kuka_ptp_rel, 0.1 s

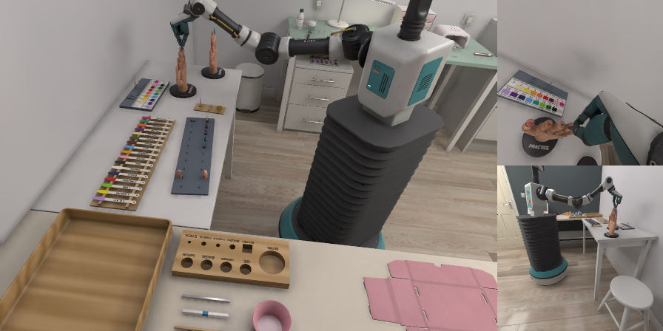R joints 65 49 59 13 -89 19, 509 -699 1004, -2 -2 -100, 61 -79 0, 0, tips 15 38 124, 17 50 125, 7 45 63, -10 42 56, -22 42 51. Torso joints 247. Base. Camera 1004 558 1516, -44 -60 -66, -85 53 8

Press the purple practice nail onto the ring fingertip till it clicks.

PTP_REL {A1 -0.34, A2 0.01, A3 -0.10, A4 0.01, A5 0.28, A6 0.35}
